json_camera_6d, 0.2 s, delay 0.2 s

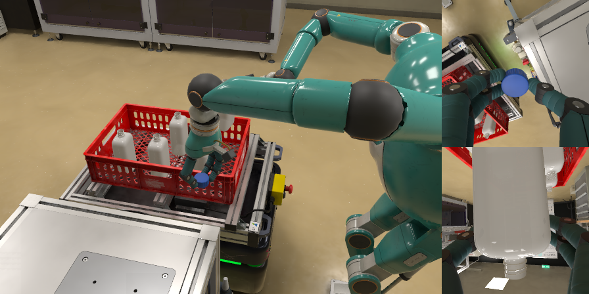R 19 -196 1396, -81 11 58, -45 54 -72, 78, tips 0 -51 146, 12 44 146, -12 44 146. L -45 71 883, -7 75 66, -70 43 -57, 26, tips 0 23 145, 12 -20 146, -12 -20 147. Camera 1589, 0 -79 -61
{"right": {"position": [0.019, -0.196, 1.396], "rotation": [0.390, 0.836, 0.387, -0.445, 0.539, -0.715], "gripper": 0.078, "thumb": [0.000, -0.051, 0.146], "index": [0.012, 0.044, 0.146], "middle": [-0.012, 0.044, 0.146]}, "left": {"position": [-0.045, 0.071, 0.883], "rotation": [0.711, 0.499, -0.495, -0.700, 0.430, -0.571], "gripper": 0.026, "thumb": [0.000, 0.023, 0.145], "index": [0.012, -0.020, 0.146], "middle": [-0.012, -0.020, 0.147]}}

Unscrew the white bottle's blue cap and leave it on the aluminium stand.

{"right": {"position": [0.021, -0.195, 1.413], "rotation": [0.380, 0.848, 0.370, -0.486, 0.524, -0.700], "gripper": 0.062, "thumb": [0.000, -0.034, 0.145], "index": [0.012, 0.031, 0.145], "middle": [-0.012, 0.031, 0.145]}, "left": {"position": [-0.073, 0.159, 0.862], "rotation": [0.535, 0.549, -0.643, -0.844, 0.316, -0.433], "gripper": 0.011, "thumb": [0.000, 0.012, 0.142], "index": [0.012, -0.012, 0.144], "middle": [-0.012, -0.010, 0.144]}}
